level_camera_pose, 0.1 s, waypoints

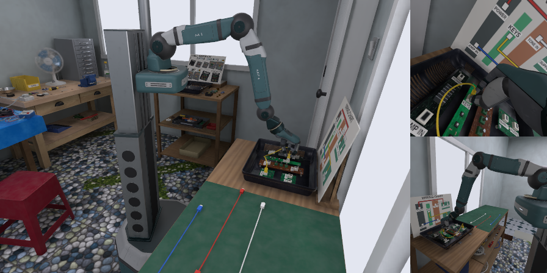R 398 522 948, 10 99 5, 93 -8 -37, 2, tips 16 34 124, 16 57 126, 7 45 63. Base. Camera 1358, 1 42 91, 100 -2 0
R599630487510599505593492463002t500500500i500500500m500500500 B500500500

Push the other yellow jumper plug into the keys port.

R599631486510599505593492463000t500509498i501490497
